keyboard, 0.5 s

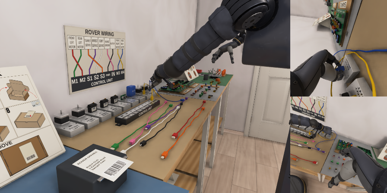R 492 88 1247, -19 94 -28, -84 0 55, 96, tips 15 -12 123, 21 106 124, 4 106 125, -13 107 122, -28 104 102. L 44 282 1305, -60 70 38, -48 7 -88, 4, tips 14 -33 124, 16 -58 126, 6 -45 63, -10 -43 57, -22 -42 51. Base. Camera 335, 0 25 97, 100 -2 0

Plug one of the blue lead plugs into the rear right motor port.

L> a1 f3 s1 i1 q1 l1 x4 thumb 3 -21 -12 index 4 20 -15 middle 0 0 1
